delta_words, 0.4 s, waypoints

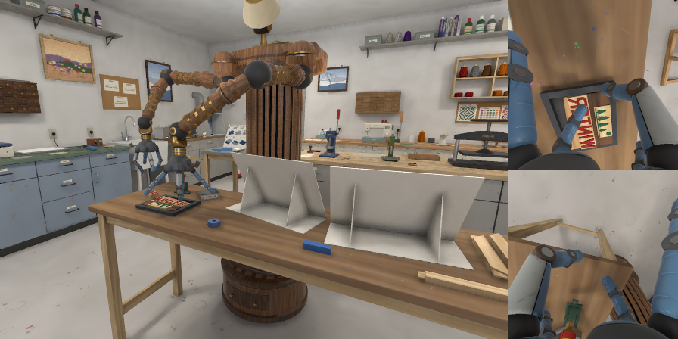R -648 329 1589, 0 100 0, 86 0 52, 58, tips 0 -39 179, 147 0 157, 0 39 179, -146 0 157. L -325 352 1126, 1 100 -9, 18 -9 -98, 43, tips 0 32 179, 141 0 162, 0 -31 179, -146 0 158. Base. Camera 1236, 0 20 98, 100 0 0

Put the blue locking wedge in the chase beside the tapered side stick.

R away 1 ccw 1 open 1t500499500i500500500m500500500r500500500 L right 101 up 1 near 66 tipaway 1 ccw 27 close 6t500498499i503500498m500504498r502500502 B500500500
